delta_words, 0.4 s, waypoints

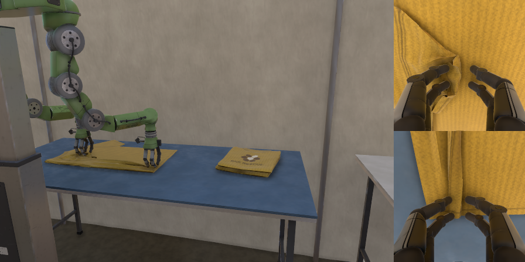R -243 523 1387, 0 100 0, 26 0 96, 23, tips 18 -20 146, 18 18 146, -18 19 145, -18 -18 145. L -689 522 1614, 0 100 0, 26 0 97, 37, tips 19 27 146, 18 -27 146, -18 -27 146, -18 27 147. Base. Camera 548, -1 24 97, 100 2 0

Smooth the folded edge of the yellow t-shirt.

R right 13 up 13 away 48 tipaway 0 open 1t500500500i500501500m500501500r500499500 L right 14 up 13 away 49 tipaway 0 open 1t500500500i500500500m500500500r500500500
